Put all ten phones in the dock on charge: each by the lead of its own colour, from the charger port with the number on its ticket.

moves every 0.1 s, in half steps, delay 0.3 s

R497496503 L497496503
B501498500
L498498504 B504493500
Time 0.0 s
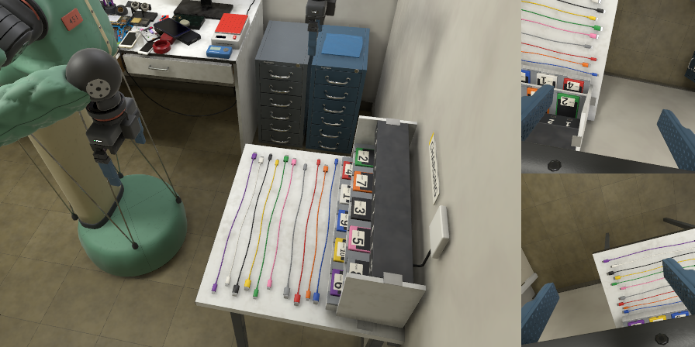C549 R428659398500600500523500597110e310629359 L533659508500600500523500597110e487623625

B508486500
B511478500
B514472500
B518466500
B521460500
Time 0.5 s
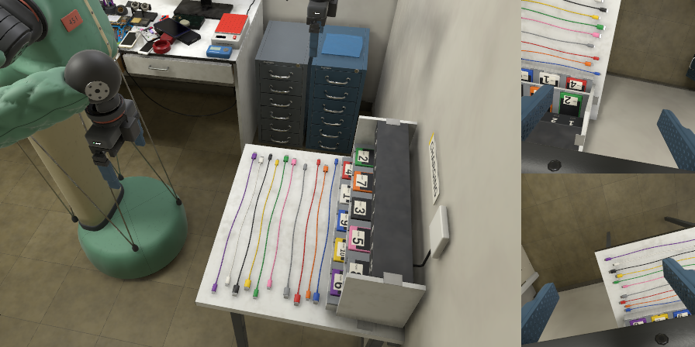C549 R429658394500600500523500597110e311629356 L534659504500600500523500597110e488623622

B523456500
B524455500
B525452500
B525452500
L497496503 B525454500
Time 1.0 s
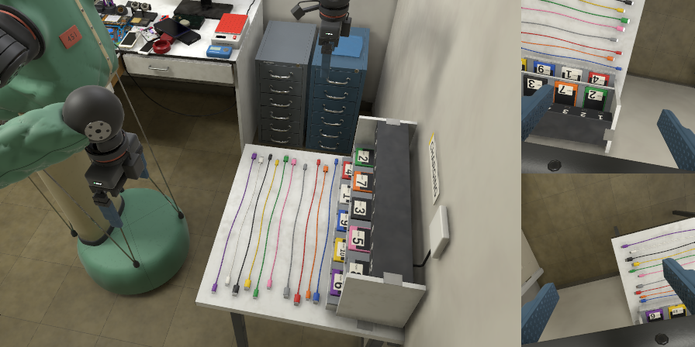C549 R434659371500600500523500597110e316629336 L540660481500600500523500597110e493623601

B524455499
B522457500
B520462500
B517468500
B513474499
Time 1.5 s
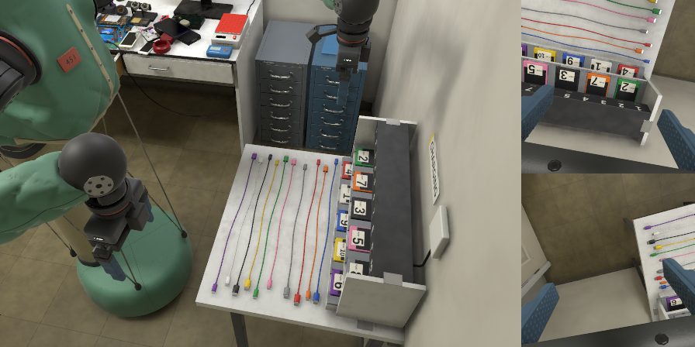C549 R442659345500600500523500597110e323629309 L547659454500600500523500597110e500623575

B510481500
B506489500
hold
hold
hold
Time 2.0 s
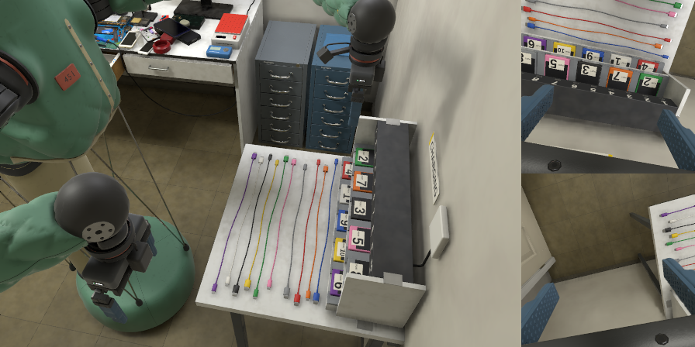C549 R446659329500600500523500597110e328629291 L551659439500600500523500597110e505623558

hold
hold
R516512513500500497460 L492518506500500497460
R532522533499500496460 L484538521499500493460
R548530554498500494460 L480556535497500490460
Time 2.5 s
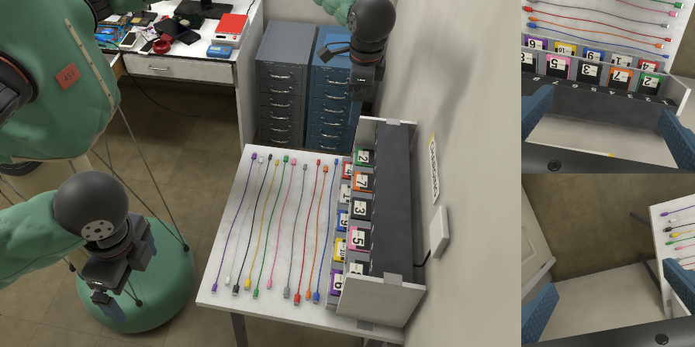C549 R446659329500600500523500597110e328629290 L551659439500600500523500597110e505623556

R558534564496500493475 L476564540495500488460
R565540569498498491500 L470574543497498487473
R566544567500498490500e584450508 L468580540497498487500
R566548564500500490500 L467582538496498485500
R565546563498500491500 L468578537496500485500
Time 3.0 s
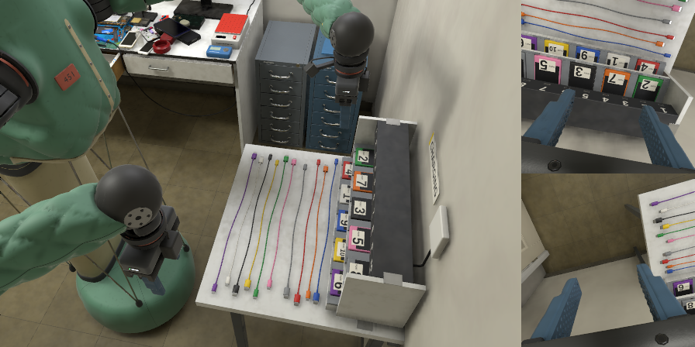C549 R457667339504600498523501597060e337623290 L547672445508600498522500597060e504629566

R566548567498500491500 L468580540498500486500
R567544569500500490500 L471578540497500487500
R569544567500498490500e607472526 L472574539497498487500
R569546567500498490500e608474530 L473566536497498487500
R567546569497500490500 L476554530497500490500
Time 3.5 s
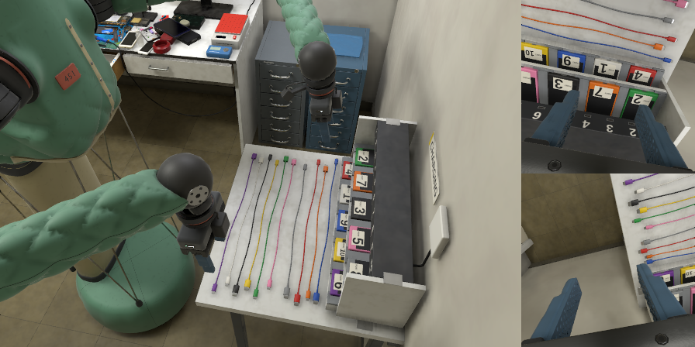C549 R478681358512599497522500598060e364611293 L538697456522597495521500598060e500641583

R566546567497500490500 L482544522498500494500
R568544566500500490500 L490522513
R568546566500500490500e611500546
R568546566500500490500e609502550
R566544567498498491500e606508552
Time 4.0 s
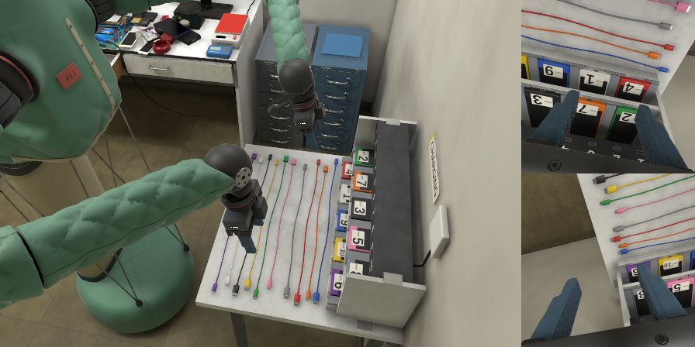C549 R495693374519598495521500598060e385607299 L534710463530595494520500598060e497647590

R564542564498498491500e596514550
R559536558498500491500 L498496504499500498500
R548530548498500491500 L497496503
R533522537499500493500
R518512522
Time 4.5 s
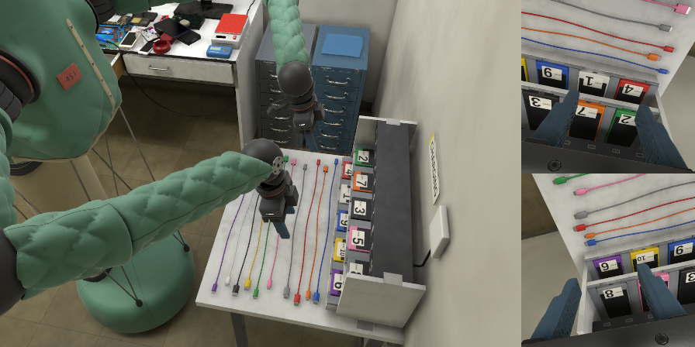C549 R513706391527596494521500598060e410607310 L534711463530595494520500598060e497648591

hold
hold
hold
hold
hold
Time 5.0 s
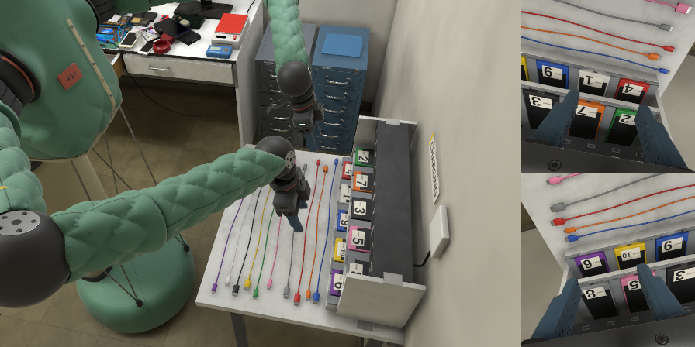C549 R520711397530595494521500598060e421610317 L534711463530595493520500598060e497648591

R498496501
R497494503 L497496503
hold
hold
hold
R499504496500508500460 L502504506500492500460
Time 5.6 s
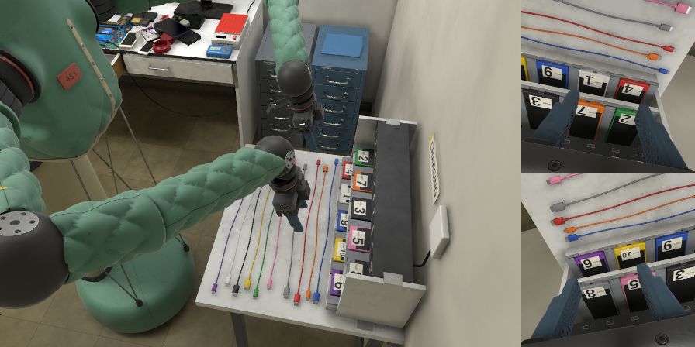C549 R520711397530595494521500598060e421610316 L534711463530595493520500598060e497648591

R501510492500516500460 L505510512500482500500
R503518487500524500460 L507518515500476500500
R503522487500530500475 L508520516500470500500
R503524485500534500500e527512517 L508524519500466500500
R503522485499536498500 L508524519500464500500
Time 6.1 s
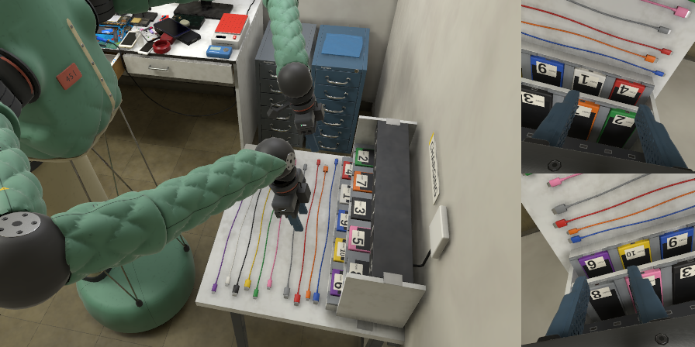C549 R520712395530595492528500596030e421610317 L534712464531595496512500599049e497649591

R502524483497536500500 L508526522502464499500
R502526483500536500500 L508526522502464499500
R502526483500536500500 L509524521500464500500
R502526483500536500500 L508524519500464500500
R502526483500536500500 L508526519500464500500
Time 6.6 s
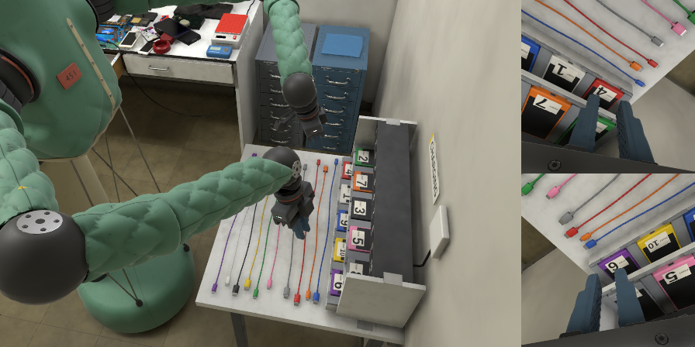C549 R521720391525595482557500582016e425613319 L537720469530595506481500598020e497653589

R502526483500536500500 L508526519500464500500
R502524483500536500500e527520520 L509526521500464500500
R502524483500534500500 L507526520499464498500e503516485
R500526484499536498500 L507526520500464500500e503518482
R501526486499536498500 L508524519500464500500
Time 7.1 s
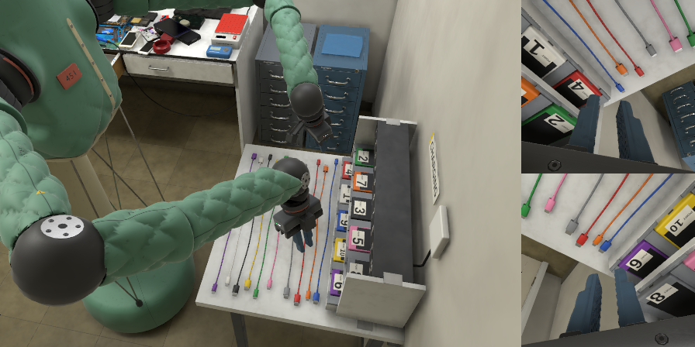C549 R522728385517595475583500556016e430618321 L541728474526595517447500584020e497659587

R501526486500536500500 L507526518500464500500
R503524485500536500500 L508524519500464500500
R500526484500536500500 L505526519500464500500
R500524484500534500500 L505526519502464499500
R501526486500536500500 L507526518502464499500
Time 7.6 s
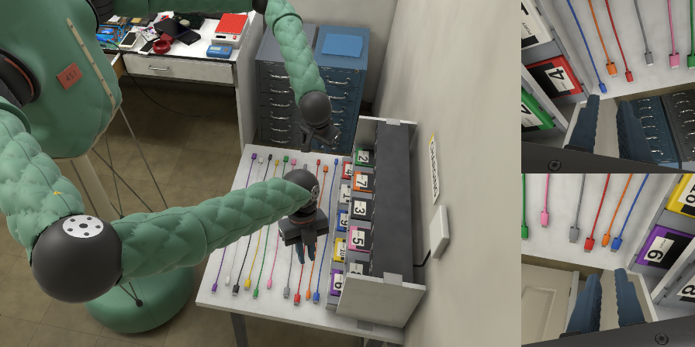C549 R523735381509595471596500529016e433622323 L543735478520595523424500564020e497662586

R501526489500536500500 L506528516499464498500
R501528489500536500500 L506528513499464498500
R500530490500534500500 L506530513500466500500
R504540489499522498500 L505542512500476500500
R505552488499512498500e525538524 L507552512500486500500
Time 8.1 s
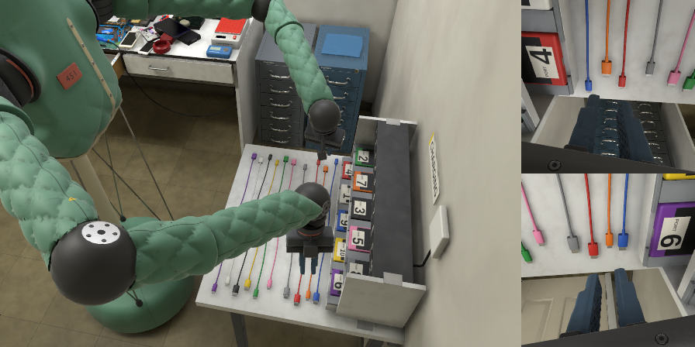C549 R524744377497595470600500492016e436630326 L546744483510595529405500532020e496670584

R504552492 L509552508
R505542496500502500500 L507544505
R500522500 L503522503
R498506501
hold
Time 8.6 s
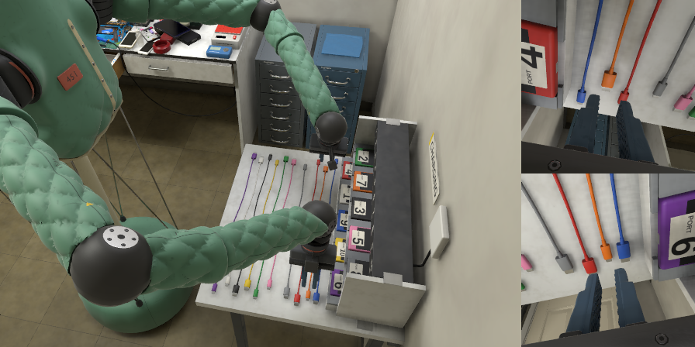C549 R525756374494595470598500481016e439636328 L548756485506595530402500520020e495676583

hold
L498498501
hold
R499502506 L498506501
R500508513 L498518501
